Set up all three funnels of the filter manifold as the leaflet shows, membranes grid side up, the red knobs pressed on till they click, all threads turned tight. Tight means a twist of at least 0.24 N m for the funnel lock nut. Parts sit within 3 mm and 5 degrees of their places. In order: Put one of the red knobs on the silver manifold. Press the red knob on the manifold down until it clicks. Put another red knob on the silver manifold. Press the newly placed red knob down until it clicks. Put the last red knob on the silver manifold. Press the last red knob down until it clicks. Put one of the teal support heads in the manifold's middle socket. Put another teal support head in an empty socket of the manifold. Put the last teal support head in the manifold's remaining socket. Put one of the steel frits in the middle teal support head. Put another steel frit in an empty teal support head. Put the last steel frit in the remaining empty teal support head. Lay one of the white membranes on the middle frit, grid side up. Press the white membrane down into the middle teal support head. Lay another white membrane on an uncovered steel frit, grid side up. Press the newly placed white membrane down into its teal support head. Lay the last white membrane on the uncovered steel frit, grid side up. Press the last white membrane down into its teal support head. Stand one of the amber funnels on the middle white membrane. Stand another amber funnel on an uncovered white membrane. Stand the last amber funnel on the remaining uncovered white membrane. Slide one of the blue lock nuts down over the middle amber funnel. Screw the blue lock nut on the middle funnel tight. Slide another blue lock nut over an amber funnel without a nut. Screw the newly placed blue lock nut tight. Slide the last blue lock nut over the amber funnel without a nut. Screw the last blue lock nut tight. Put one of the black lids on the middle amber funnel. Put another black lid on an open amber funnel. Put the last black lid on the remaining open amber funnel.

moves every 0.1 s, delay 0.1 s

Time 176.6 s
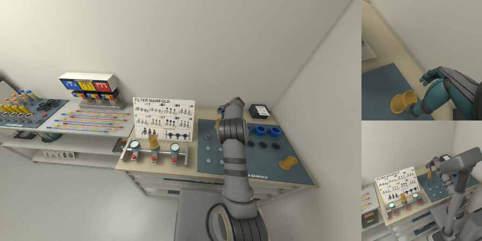C547 R574654404499600499497501600057t513504604i518575605m503574605e546582312

R503512501501501500500
hold
hold
hold
hold
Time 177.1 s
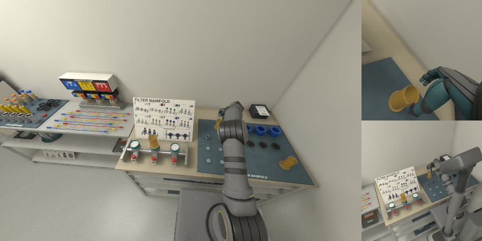C547 R576658404500600500498500600057t513504604i518575605m503574605e547583313

hold
hold
hold
R499500500
hold
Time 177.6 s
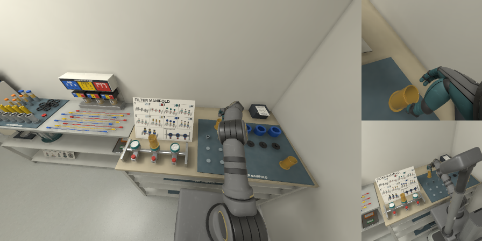C547 R575658404500600500498500600057t513504604i518575605m503574605e546583313

hold
hold
hold
R500507499
R500515499
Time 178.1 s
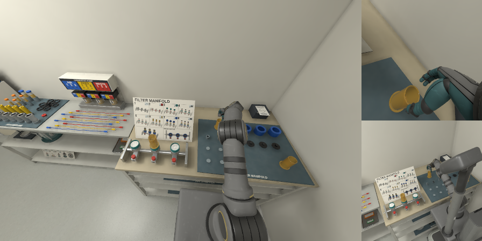C547 R575658404500600500498500600057t513504604i518575605m503574605e546583313

R500523499
R501526500e500513506
R500525500e500513506
R501523500
R500515500
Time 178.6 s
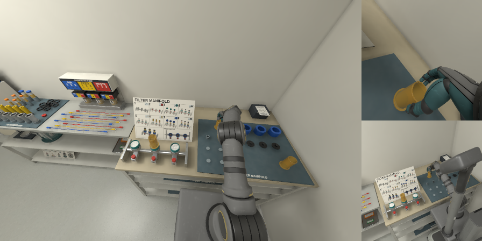C547 R575667404500600500498500600057t513504604i518575605m503574605e547588315

hold
hold
hold
hold
Rt500506500i500494500m500494500
